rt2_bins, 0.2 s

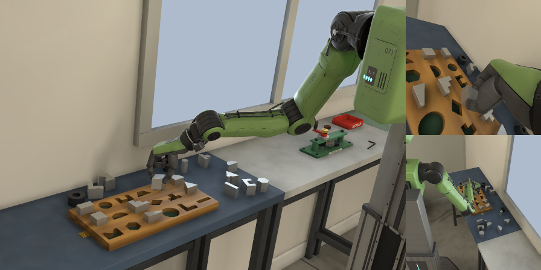R 471 -396 107, 10 -5 -99, 80 -59 11, 12, tips 15 29 124, 15 65 125, 6 45 63, -10 43 56. Camera 940 860 786, -40 -84 -37, -92 38 12

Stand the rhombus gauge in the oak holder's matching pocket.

0 129 128 111 131 129 128 255 128 128 128 128 128 128 128 128 128 128 128 128
